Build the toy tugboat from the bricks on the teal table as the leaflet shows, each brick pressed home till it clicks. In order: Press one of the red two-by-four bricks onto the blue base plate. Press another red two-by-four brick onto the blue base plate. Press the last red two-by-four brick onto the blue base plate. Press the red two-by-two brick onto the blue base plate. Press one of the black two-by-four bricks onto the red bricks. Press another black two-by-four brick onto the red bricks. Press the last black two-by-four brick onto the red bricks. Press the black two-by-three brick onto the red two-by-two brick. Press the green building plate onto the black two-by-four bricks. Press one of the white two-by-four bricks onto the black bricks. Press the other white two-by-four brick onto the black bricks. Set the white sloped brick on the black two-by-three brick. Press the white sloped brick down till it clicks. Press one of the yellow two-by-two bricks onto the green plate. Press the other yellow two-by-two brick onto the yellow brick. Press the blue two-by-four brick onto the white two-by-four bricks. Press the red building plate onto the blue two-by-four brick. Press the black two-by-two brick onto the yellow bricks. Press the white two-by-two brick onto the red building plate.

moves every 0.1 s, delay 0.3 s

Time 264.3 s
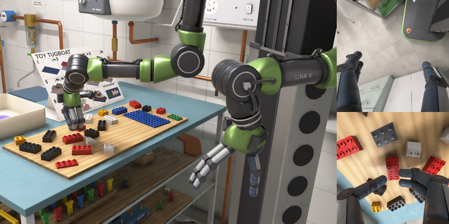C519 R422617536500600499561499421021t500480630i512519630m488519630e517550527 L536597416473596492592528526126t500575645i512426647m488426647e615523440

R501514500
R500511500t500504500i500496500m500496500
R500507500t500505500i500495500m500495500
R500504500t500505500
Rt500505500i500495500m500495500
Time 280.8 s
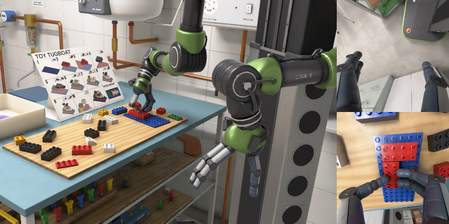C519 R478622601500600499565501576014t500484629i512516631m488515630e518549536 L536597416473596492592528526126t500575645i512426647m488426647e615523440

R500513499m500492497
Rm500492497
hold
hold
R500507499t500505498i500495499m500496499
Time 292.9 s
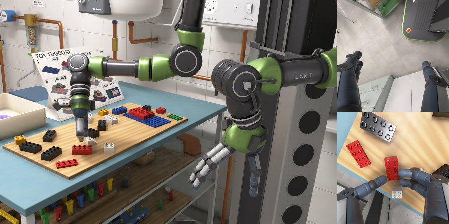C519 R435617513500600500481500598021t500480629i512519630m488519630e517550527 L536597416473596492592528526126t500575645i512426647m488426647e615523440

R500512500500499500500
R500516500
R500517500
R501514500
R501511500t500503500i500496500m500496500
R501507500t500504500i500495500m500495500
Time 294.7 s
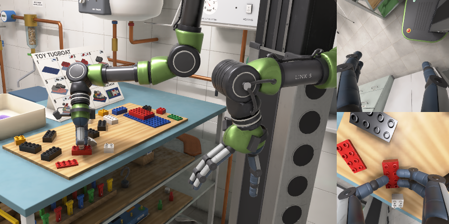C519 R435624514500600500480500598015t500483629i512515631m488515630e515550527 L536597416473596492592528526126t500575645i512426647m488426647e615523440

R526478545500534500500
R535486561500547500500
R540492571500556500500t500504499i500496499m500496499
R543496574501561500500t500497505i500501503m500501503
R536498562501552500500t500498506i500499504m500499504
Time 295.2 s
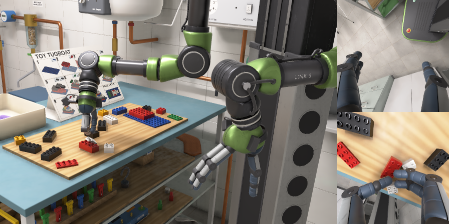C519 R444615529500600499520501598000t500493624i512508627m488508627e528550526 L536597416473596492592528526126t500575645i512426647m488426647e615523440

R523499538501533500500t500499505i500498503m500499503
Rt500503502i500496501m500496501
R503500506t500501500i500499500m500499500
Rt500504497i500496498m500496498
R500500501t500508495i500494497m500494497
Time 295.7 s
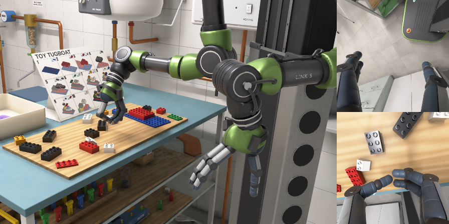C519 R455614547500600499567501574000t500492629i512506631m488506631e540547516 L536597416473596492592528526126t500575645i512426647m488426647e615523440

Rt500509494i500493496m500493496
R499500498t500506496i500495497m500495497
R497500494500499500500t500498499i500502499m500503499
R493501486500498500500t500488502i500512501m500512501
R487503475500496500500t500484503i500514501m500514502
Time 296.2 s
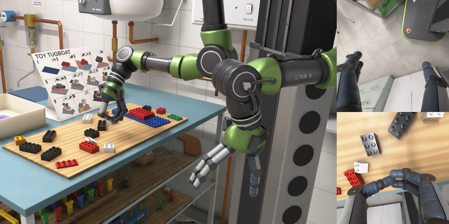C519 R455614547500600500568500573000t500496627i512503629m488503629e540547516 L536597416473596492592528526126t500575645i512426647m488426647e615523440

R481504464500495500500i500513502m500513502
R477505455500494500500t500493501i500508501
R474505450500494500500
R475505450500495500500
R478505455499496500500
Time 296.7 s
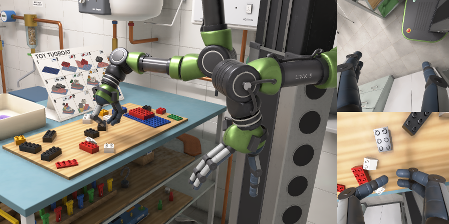C519 R448615535500600500564499577020t500481630i512518631m488518631e540548520 L536597416473596492592528526126t500575645i512426647m488426647e615523440

R484504466
R489502478
hold
R498500495
hold
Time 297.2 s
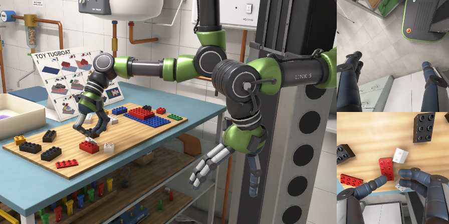C519 R440617521501600500560499580022t500480629i512519631m488519631e535549526 L536597416473596492592528526126t500575645i512426647m488426647e615523440

hold
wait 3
R500506500500499500500
R500512500
R500516500
R500517501
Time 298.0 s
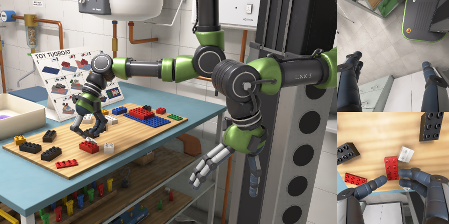C519 R440617520500600500560500580022t500480629i512519631m488519631e535549526 L536597416473596492592528526126t500575645i512426647m488426647e615523440

R501514501
R500511500t500504500i500495500m500496500
Rt500505500m500495500
R500504500t500505500i500495500m500495500
Rt500505500i500495500m500495500
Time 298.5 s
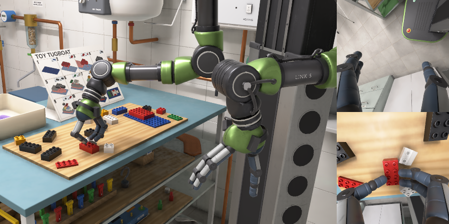C519 R440623520501600500559500580021t500480629i512519631m488519631e534549526 L536597416473596492592528526126t500575645i512426647m488426647e615523440

Rt500502499i500498499m500498499
Rt500505496i500495497m500496497
Rt500509494i500493496m500493496
Rt500510494i500492496m500492496
hold
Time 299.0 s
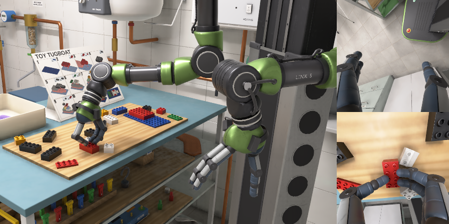C519 R440624520500600500559500580014t500484630i512515632m488515631e534549526 L536597416473596492592528526126t500575645i512426647m488426647e615523440

R500498500
R500492500
R501481502500501500500
R502467505500502500500
R505462518500509500500
R510466536501519500500
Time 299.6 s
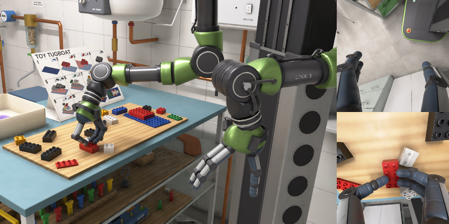C519 R440623520500600500559500580014t500484629i512515631m488515631e534549526 L536597416473596492592528526126t500575645i512426647m488426647e615523440

R515476556500530500500
R519486572500538500500
R524493580500543500500
R529496583501545500500
R536498581501545499500
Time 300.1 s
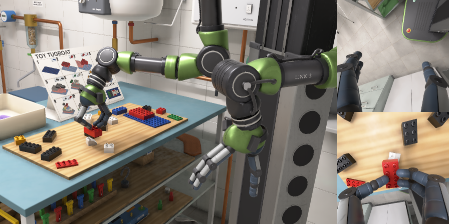C519 R444610535500600499579501561014t500484629i512515631m488515631e540548521 L536597416473596492592528526126t500575645i512426647m488426647e615523440

R544499577502545499500
R552499572502546499500
R559499568502547499500
R563499565501547499500
R564499563501547499500
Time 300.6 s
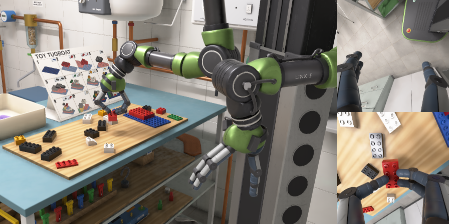C519 R458609564500600499600500509014t500484629i512515631m488515631e540546509 L536597416473596492592528526126t500575645i512426647m488426647e615523440

R558504555501543499500
R549510546501536499500
R535516532501526499500
R521517519501515499500
R510515509
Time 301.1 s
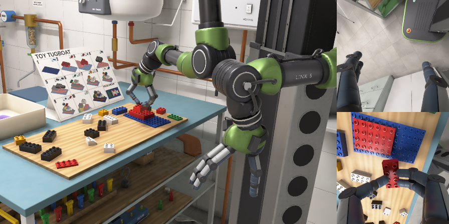C519 R483609588499600499585500448014t500484629i512515631m488515631e532546501 L536597416473596492592528526126t500575645i512426647m488426647e615523440

R503509504501503499500
hold
R500501500
hold
hold
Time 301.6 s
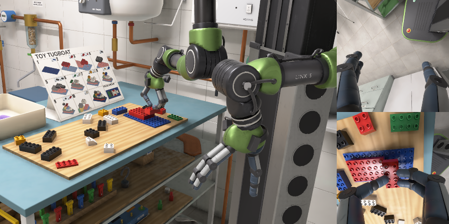C519 R490615595500600499575500433014t500484629i512515631m488515631e530546502 L536597416473596492592528526126t500575645i512426647m488426647e615523440

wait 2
R500504500
R500508499500500499500
R500510499
R500511499
R499509500
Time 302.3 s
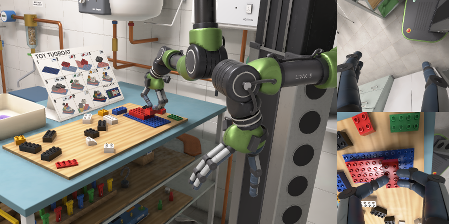C519 R490615595500600500574500433014t500484629i512515631m488515631e530546502 L536597416473596492592528526126t500575645i512426647m488426647e615523440

R499509501
R499508501
R499507501
R500506500
R500505500
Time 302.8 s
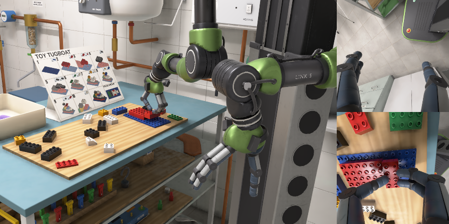C519 R490620595501600500574499433014t500484629i512515631m488515631e530546503 L536597416473596492592528526126t500575645i512426647m488426647e615523440

R499504499
R499503499
R499505499
R500508500
R500512500
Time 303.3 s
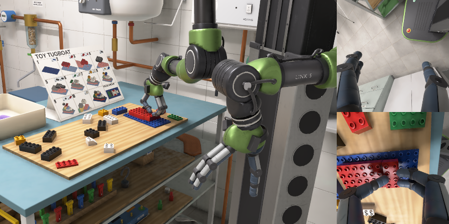C519 R490622595501600500574499433014t500484629i512515631m488515631e529547504 L536597416473596492592528526126t500575645i512426647m488426647e615523440

R500516500
R501516499
R501514499
R501513499
hold
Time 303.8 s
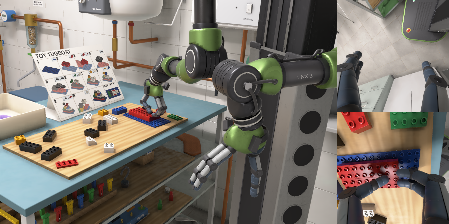C519 R490623595500600501574500433015t500484628i512516631m488516630e529547504 L536597416473596492592528526126t500575645i512426647m488426647e615523440

hold
R501508499t500505499i500495499m500496499
R501504499t500500501i500499500m500499500
R500501499t500498500i500501500m500501500
R500499499i500502500m500502500
R500498500
R500496500
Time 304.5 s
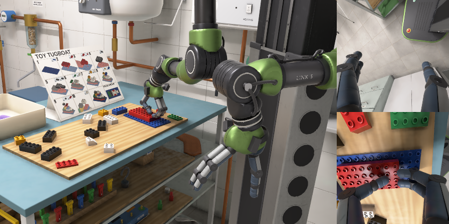C519 R490623595500600501574500433015t500484627i512516630m488516630e529547504 L536597416473596492592528526126t500575645i512426647m488426647e615523440

R501493501
R501490503500499500500t500499501i500501500
R504488513500497500500
R507487526500494500500t500499502m500501501
R511489541500491500500t500499501
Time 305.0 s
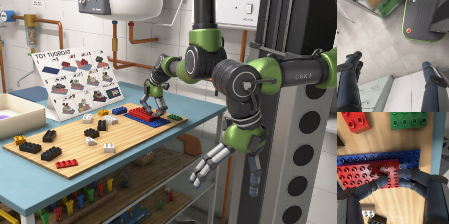C519 R490622595501600500574499433018t500482627i512518630m488518630e529547504 L536597416473596492592528526126t500575645i512426647m488426647e615523440

R514493552500488500500t500499501
R516495556500487501500
R515497553500487501500
R512497541500489500500
R508498528500492500500
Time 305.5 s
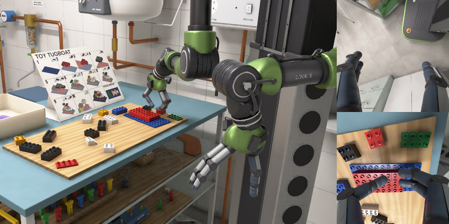C519 R495618611500600500582500443021t500481629i512518630m488518631e523549517 L536597416473596492592528526126t500575645i512426647m488426647e615523440

R505498515
hold
hold
hold
hold
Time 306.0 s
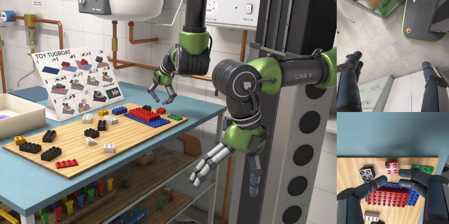C519 R498617622500600500588500452021t500481629i512518630m488518631e521550529 L536597416473596492592528526126t500575645i512426647m488426647e615523440

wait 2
R500506499
R500513499
R500517499
R500517499
R500514500
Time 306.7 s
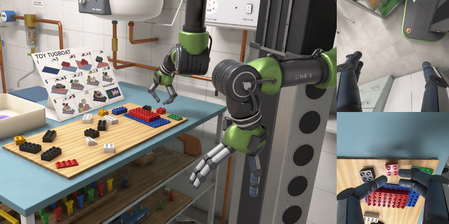C519 R499619622500600500588500452021t500481629i512518630m488518631e521550529 L536597416473596492592528526126t500575645i512426647m488426647e615523440

R500511500t500504501i500496501m500496500
R500507500m500495500
R500504499t500505500i500495500m500495500
Rt500505500i500498500
Rt500501499i500499499m500499499
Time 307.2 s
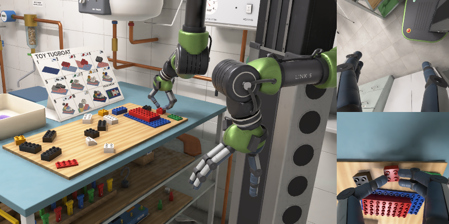C519 R498624623500600500588500452016t500483630i512516631m488516631e521550530 L536597416473596492592528526126t500575645i512426647m488426647e615523440

Rt500505497i500496498m500496498
Rt500508494i500493496m500493496
Rt500510494i500491496m500492496
hold
R500499499
R500494498
R500486496500501500500
R500476491500502500500
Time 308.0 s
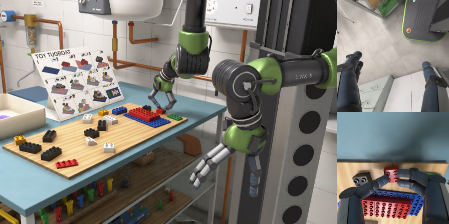C519 R499624623500600500588500452015t500484629i512516631m488516631e521550530 L536597416473596492592528526126t500575645i512426647m488426647e615523440

R499472480500505500500
R498475463500509500500
R497481447500512500500
R497488437500513500500
R497493436500512500500
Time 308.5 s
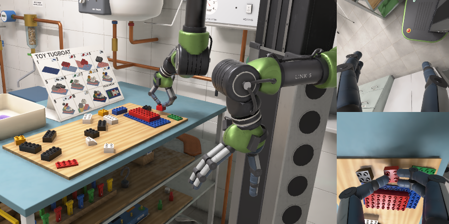C519 R498617619500600500586500449014t500484629i512516631m488515631e522550523 L536597416473596492592528526126t500575645i512426647m488426647e615523440

R497498441500511500500
R498501454500508500500
R499504470500505500500
R499505484
R499504493
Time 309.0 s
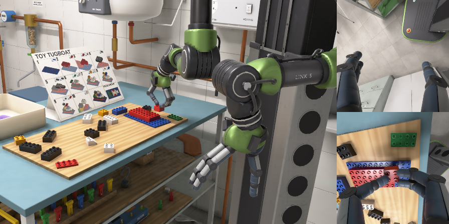C519 R496613595500600500577500436014t500484629i512516631m488515631e528545499 L536597416473596492592528526126t500575645i512426647m488426647e615523440

hold
hold
hold
hold
hold
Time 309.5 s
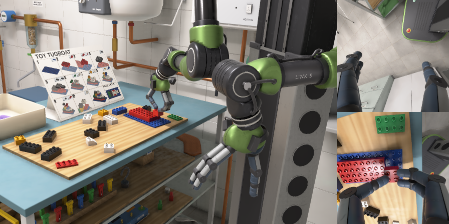C519 R496615589500600500575500433014t500484629i512516631m488515631e530544495 L536597416473596492592528526126t500575645i512426647m488426647e615523440

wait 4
R501503501
R501507501500499500500
R501509501
R500510501
R499510500
R499509500
R499508500
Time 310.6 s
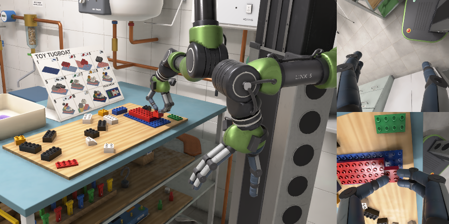C519 R496617590500600500575500434014t500484629i512516631m488515631e529544496 L536597416473596492592528526126t500575645i512426647m488426647e615523440

R500507500
R500506500
R500505500
R499504500
R499504499
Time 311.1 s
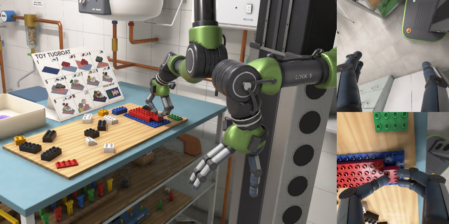C519 R496620590500600500575500434014t500484629i512516631m488515631e529545497 L536597416473596492592528526126t500575645i512426647m488426647e615523440

R499505499
R500508500
R500511500
R500514500
R500513500
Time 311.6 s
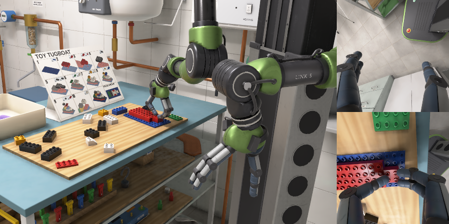C519 R496622590500600500575500434014t500484629i512516631m488515630e529545497 L536597416473596492592528526126t500575645i512426647m488426647e615523440

R500513500499500500500
hold
hold
hold
R501507500t500507497i500493498m500493498
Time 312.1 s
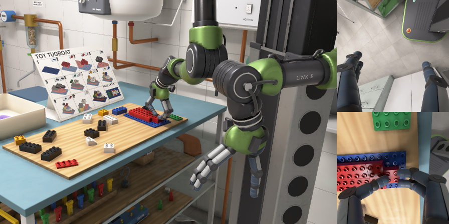C519 R495623590499600501575501434015t500484628i512516630m488516629e529545498 L536598415473596493592528526126t500575645i512426647m488426647e615523440

R501503500t500502499i500497499m500497499
R501500500t500499500i500501500m500501500
R500498500t500498500i500502500m500502500
R500497500
R500496500m500501500
R499493499500499500500
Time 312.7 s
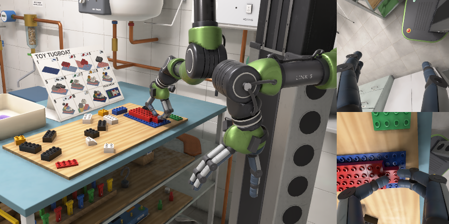C519 R496623590500600500575500434015t500484627i512516630m488516629e529545497 L536597416473596492592528526126t500575645i512426647m488426647e615523440

R495490497500498500500t500499501m500500501
R484488490500494500500t500498501m500501501
R470488482500489500500t500498501
R453491472500482500500t500499501
R439495464500477500500t500499501
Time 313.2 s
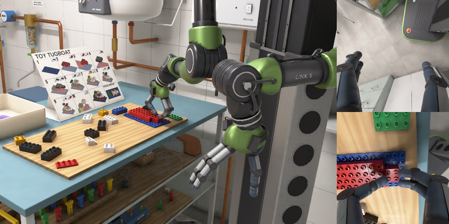C519 R495621589500600500576500435019t500482628i512518630m488518630e530545497 L536597416473596492592528526126t500575645i512426647m488426647e615523440

R430498459500474500500
R425499456500474501500
R423499455499476501500
R422499454499478501500
R422499454499480501500
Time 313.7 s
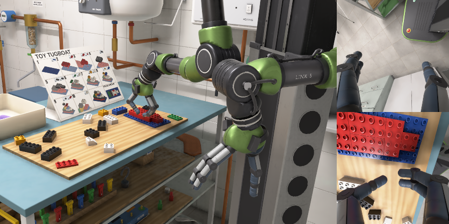C519 R473618578501600501591499458021t500480629i512518630m488518630e540545505 L536597416473596492592528526126t500575645i512426647m488426647e615523440

R422499453499482501500
R422499453499484501500
R422499453499486501500
R423499454499488501500
R425498455499490501500
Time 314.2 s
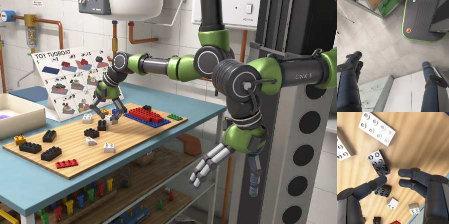C519 R442618561501600501599499486021t500480629i512518630m488518630e533549522 L536597416473596492592528526126t500575645i512426647m488426647e615523440

R431498459499492501500
R440498464
R455498473500496500500
R470498482
R484498490
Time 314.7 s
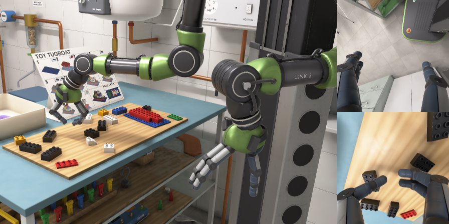C519 R411618544500600500600500502021t500480629i512518630m488518630e510549529 L536597416473596492592528526126t500575645i512426647m488426647e615523440

hold
hold
hold
hold
hold
